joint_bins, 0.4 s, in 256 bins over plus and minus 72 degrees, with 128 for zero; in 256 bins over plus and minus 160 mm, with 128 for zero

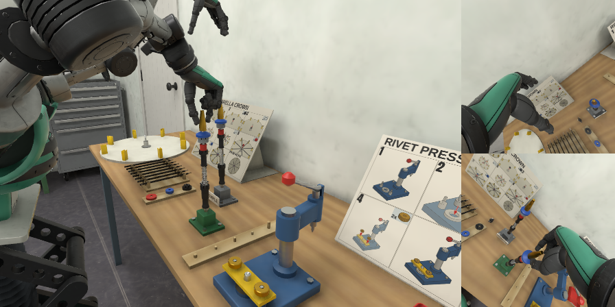R joints 144 47 -112 119 -88 63 -127, 477 -82 312, -1 -1 -100, 94 34 -1, 10, tips 15 29 124, 15 65 126, 6 43 73, -10 40 65, -21 38 58. L joints 113 12 -31 58 37 -115 21, 599 157 534, 0 0 -100, -100 0 0, 96, tips 15 12 123, 21 -106 124, 4 -106 125, -13 -107 122, -28 -104 102. Torso joints 210. Base. Camera 211 -779 468, 42 85 -32, 90 -45 -1

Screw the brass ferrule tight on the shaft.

116 134 137 120 149 122 71 26 128 128 128 128 128 128 128 128 129 128 128 128 128 129 129 128 128 128 128 128 128 128 255 128 128 128 128 128 128 128 128 128 128 128 128 128 128 128 128 128 128 128
